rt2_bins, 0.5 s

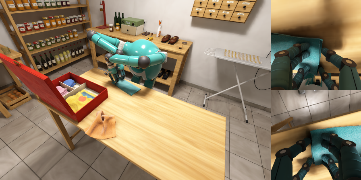R 368 -56 20, 10 8 -99, 18 98 9, 25, tips 0 -21 146, 12 21 147, -12 20 147. L 440 -70 21, -7 10 -99, -18 -98 -9, 26, tips 0 21 145, 12 -22 146, -12 -22 147. Base. Camera 1204 565 714, -69 -36 -63, -50 86 5

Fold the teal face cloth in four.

0 129 133 128 142 126 130 244 128 134 128 128 122 128 128 123 128 129 134 128 141 124 126 236 128 122 128 128 132 128 128 133 128 128 128 128
